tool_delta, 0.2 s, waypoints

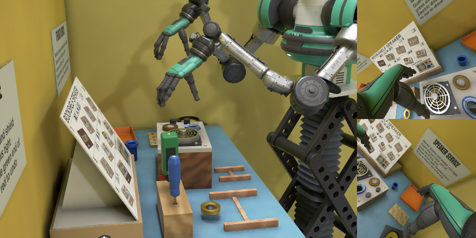R -20 247 1585, 0 100 -1, -93 0 -37, 96, tips 15 -12 123, 21 106 124, 4 106 125, -13 107 122, -28 104 102. L -4 329 1258, 0 100 -1, 93 0 37, 96, tips 15 12 123, 21 -106 124, 4 -106 125, -13 -107 122, -28 -104 102. Base. Camera 593, 0 30 96, 100 2 0

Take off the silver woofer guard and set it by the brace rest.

R506503500500499500500 L495498502500501500500 B513534526
